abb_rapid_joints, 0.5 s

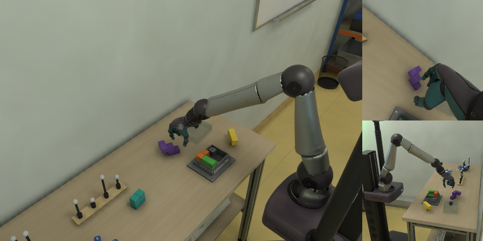R joints -8 23 9 101 -27 23 34, 579 137 106, -2 1 -100, 100 5 -2, 32, tips 15 15 124, 15 79 125, 7 43 74, -10 40 66, -22 39 60. Torso joints 620. Base. Camera -112 839 1008, 54 -56 -63, -72 -69 -1
MoveAbsJ [-8.4,22.5,8.7,101.4,-26.6,22.9,34.0], vmax, fine, tool0;
g_MoveTo 31.7;
Set_thumb [14.9,14.5,124.1];
Set_index [15.2,79.0,124.9];
Set_middle [6.5,43.5,74.0];
Set_ring [-10.1,40.4,65.8];
Set_little [-21.5,38.8,59.7];
Set_torso [620.4];
Set_base [0.0,0.0,0.0];

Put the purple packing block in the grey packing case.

MoveAbsJ [-27.6,32.5,-9.0,88.9,-35.7,36.5,69.5], vmax, fine, tool0;
g_MoveTo 32.0;
Set_thumb [15.0,14.6,124.1];
Set_index [15.2,79.1,124.9];
Set_middle [6.6,43.1,73.6];
Set_ring [-10.1,40.4,65.0];
Set_little [-21.3,38.7,59.7];
Set_base [0.0,0.1,0.0];
